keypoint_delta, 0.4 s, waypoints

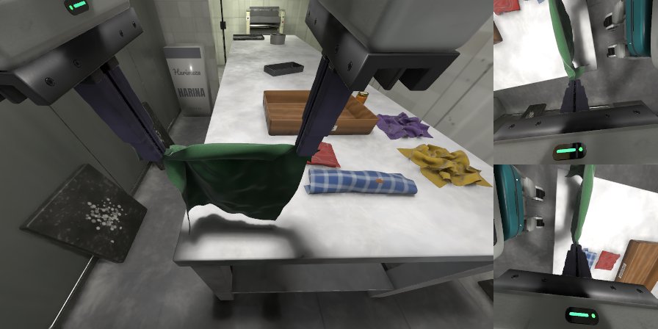R 84 144 184, 0 98 17, 0 -17 98, 2. L -135 151 182, 2 99 17, -9 17 -98, 2. Base. Head 0 45. Camera 429, 0 71 71, 100 0 0

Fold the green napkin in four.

R477505508500499504500501495 L481508507497499506493500497 B500500500 E499500
